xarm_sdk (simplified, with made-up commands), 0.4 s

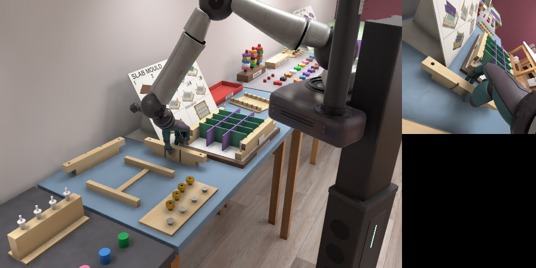R 450 287 896, 1 -4 -100, 37 -93 4, 32, tips 15 24 124, 24 70 125, 6 71 125, -10 40 66, -21 39 60. Base. Camera -552 928 1524, 72 -54 -44, -60 -80 1
arm.set_servo_cartesian([450.0, 286.7, 895.6, 177.5, 0.1, 22.0])
arm.set_gripper_position(283)
arm.move_thumb(15.3, 23.6, 124.5)
arm.move_index(23.8, 70.4, 124.9)
arm.move_middle(6.3, 70.6, 125.1)
arm.move_ring(-9.9, 40.0, 66.5)
arm.move_little(-21.1, 39.0, 59.6)
base.move(0.0, 0.0, 0.0)

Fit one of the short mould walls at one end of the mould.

arm.set_servo_cartesian([450.1, 286.9, 895.7, 177.5, 0.1, 22.0])
arm.set_gripper_position(170)
arm.move_thumb(15.4, 31.9, 124.5)
arm.move_index(23.8, 65.4, 124.9)
arm.move_middle(6.3, 62.2, 125.2)
arm.move_ring(-10.0, 40.1, 66.8)
arm.move_little(-21.1, 38.3, 59.5)
base.move(-0.1, 0.0, 0.0)
